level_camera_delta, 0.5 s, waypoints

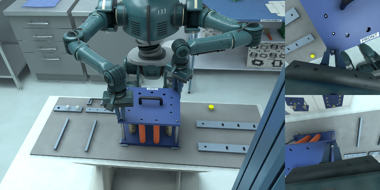R -114 725 679, 0 100 0, -100 0 -1, 9. L 129 726 839, 0 100 0, -72 0 70, 17. Base. Camera 901, -3 67 74, 100 4 0

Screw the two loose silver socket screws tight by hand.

R500500499501639501491 L500500501500361500500 B500500500
